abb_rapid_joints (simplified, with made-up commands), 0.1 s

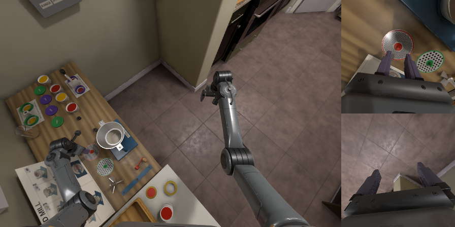R joints 32 -1 -1 63 -5 -95 7, 608 -220 270, 0 0 -100, 0 100 0, 94. L joints -1 10 49 68 -28 -74 138, 294 566 91, 0 0 -100, -36 -93 0, 35. Torso joints 729. Base. Camera 216 2 1013, 36 2 -93, 4 -100 0
T_ROB_R: MoveAbsJ [32.1,-1.3,-1.2,62.8,-4.8,-95.0,6.6], v10, fine, tool0;
T_ROB_R: g_MoveTo 94.0;
T_ROB_L: MoveAbsJ [-0.6,10.3,48.5,68.5,-28.3,-74.2,137.6], v10, fine, tool0;
T_ROB_L: g_MoveTo 34.9;
Set_torso [729.3];
Set_base [0.0,0.0,0.0];

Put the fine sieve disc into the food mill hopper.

T_ROB_L: MoveAbsJ [-0.5,10.9,47.5,66.4,-27.3,-72.4,137.2], v100, fine, tool0;
